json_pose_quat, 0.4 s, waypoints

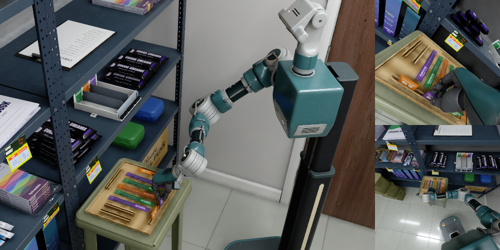R 528 81 264, 0 0 -100, 85 -53 0, 1, tips 15 38 126, 24 54 126, 7 54 126, -10 40 66, -21 39 60. Base. Camera 695 1293 1536, -16 -78 -61, -99 16 5
{"arm": {"position": [0.528, 0.081, 0.264], "rotation": [0.002, 0.874, 0.486, 0.002], "gripper": 0.001, "thumb": [0.015, 0.038, 0.126], "index": [0.024, 0.054, 0.126], "middle": [0.007, 0.054, 0.126], "ring": [-0.010, 0.040, 0.066], "little": [-0.021, 0.039, 0.060]}, "base": [0.000, 0.000, 0.000]}

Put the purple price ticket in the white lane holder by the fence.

{"arm": {"position": [0.528, 0.081, 0.282], "gripper": 0.000, "thumb": [0.016, 0.047, 0.123], "index": [0.023, 0.052, 0.124], "middle": [0.006, 0.051, 0.124], "ring": [-0.010, 0.040, 0.061], "little": [-0.020, 0.039, 0.056]}}
